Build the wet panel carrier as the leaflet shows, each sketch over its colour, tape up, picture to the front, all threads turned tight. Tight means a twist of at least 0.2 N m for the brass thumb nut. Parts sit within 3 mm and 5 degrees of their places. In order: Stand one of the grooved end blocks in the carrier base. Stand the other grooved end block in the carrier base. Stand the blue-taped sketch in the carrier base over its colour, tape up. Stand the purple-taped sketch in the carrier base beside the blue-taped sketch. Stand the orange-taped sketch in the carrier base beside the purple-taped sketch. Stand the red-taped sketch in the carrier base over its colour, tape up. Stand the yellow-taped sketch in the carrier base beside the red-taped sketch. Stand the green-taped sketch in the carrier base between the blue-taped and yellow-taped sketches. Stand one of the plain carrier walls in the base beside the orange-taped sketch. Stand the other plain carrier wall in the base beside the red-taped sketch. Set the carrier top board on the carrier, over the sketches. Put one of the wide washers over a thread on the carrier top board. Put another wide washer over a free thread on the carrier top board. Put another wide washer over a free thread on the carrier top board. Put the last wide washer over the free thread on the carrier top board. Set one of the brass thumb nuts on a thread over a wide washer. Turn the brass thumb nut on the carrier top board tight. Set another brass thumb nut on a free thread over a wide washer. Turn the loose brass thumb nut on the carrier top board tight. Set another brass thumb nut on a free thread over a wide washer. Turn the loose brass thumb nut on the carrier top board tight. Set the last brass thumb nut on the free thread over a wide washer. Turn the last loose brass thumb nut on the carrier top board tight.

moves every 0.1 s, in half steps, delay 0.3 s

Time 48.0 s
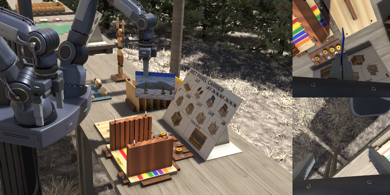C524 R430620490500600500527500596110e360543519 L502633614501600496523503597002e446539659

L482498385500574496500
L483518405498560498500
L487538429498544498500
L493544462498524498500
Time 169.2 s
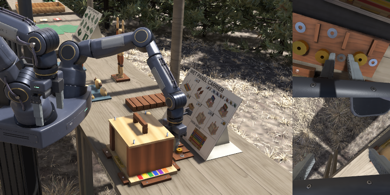C524 R430620490500600500527500596110e359543519 L534705582500600500559500419023e499596631

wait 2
L498490502
L498472502
L498442500
L496420500e489456521
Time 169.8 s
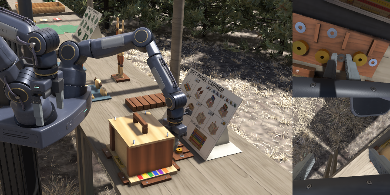C524 R430620490500600500527500596110e359543519 L534705582500600500559500419016e499596631

L496406502e484446523
L492402507500498502500e479442522
L480404507500494502500e473438522
L467402510500488500500
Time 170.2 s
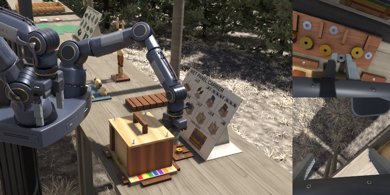C524 R430620490500600500527500596110e359543519 L534698582500600500559500419016e497589633

L447404518500482500500
L431408523500476500500
L416418528500470502500
L406430531500468502500
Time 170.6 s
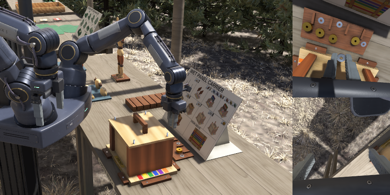C524 R430620490500600500527500596110e359543519 L531675584500600500562500422016e492576638

L406450531500468502500
L418472526500472502500
L449500518500482502500
L480520507
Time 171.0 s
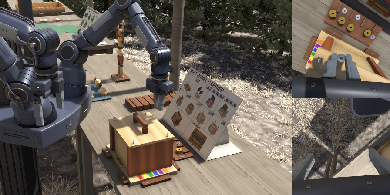C524 R430620490500600500527500596110e359543519 L514658589500600500576500436016e479558646

L496520502
hold
hold
hold
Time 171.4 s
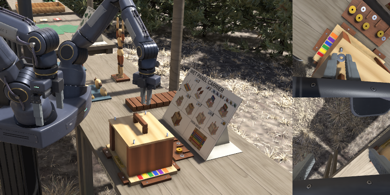C524 R430620490500600500527500596110e360543519 L503656592500600500584500446016e473552649

L498500502
L500506500
L500510500
L498510500
